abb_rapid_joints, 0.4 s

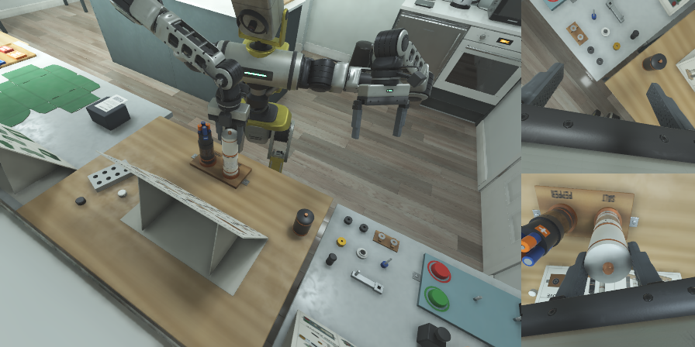R joints 138 16 -119 115 131 -65 79, 327 -31 182, 0 0 -100, 4 100 0, 51. L joints 134 85 -89 127 -85 110 -121, 337 373 303, 45 16 -88, 34 -94 0, 110. Torso joints 379. Base. Camera 901 140 704, -65 -7 -75, -19 98 7
T_ROB_R: MoveAbsJ [137.8,16.0,-118.7,114.6,130.5,-64.6,79.1], vmax, fine, tool0;
T_ROB_R: g_MoveTo 51.0;
T_ROB_L: MoveAbsJ [134.4,84.9,-89.3,126.9,-85.1,109.6,-120.7], vmax, fine, tool0;
T_ROB_L: g_MoveTo 110.0;
Set_torso [379.1];
Set_base [0.0,0.0,0.0];

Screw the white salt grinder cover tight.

T_ROB_R: MoveAbsJ [142.0,13.7,-123.0,114.9,134.9,-60.7,129.7], vmax, fine, tool0;
T_ROB_R: g_MoveTo 48.0;
T_ROB_L: MoveAbsJ [134.4,84.8,-89.3,126.9,-85.1,109.6,-120.7], vmax, fine, tool0;
